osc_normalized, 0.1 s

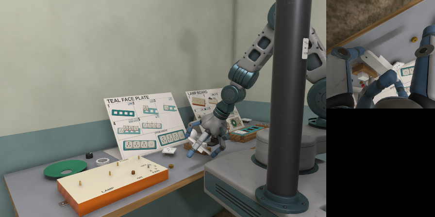R 437 2 76, 50 19 -84, 68 51 52, 111, tips 0 -63 158, 122 0 140, 0 66 158, 24 0 107. Base. Camera -325 524 374, 90 -41 -15, -42 -91 -2

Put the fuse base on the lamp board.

[0.001, 0.032, -0.001, 0.121, 0.034, -0.111, -0.19, 0.000, 0.000, 0.000, 0.000, 0.000, 0.000, 0.000, 0.000, 0.000, 0.000, 0.000, 0.000, 0.000, 0.000, 0.000]
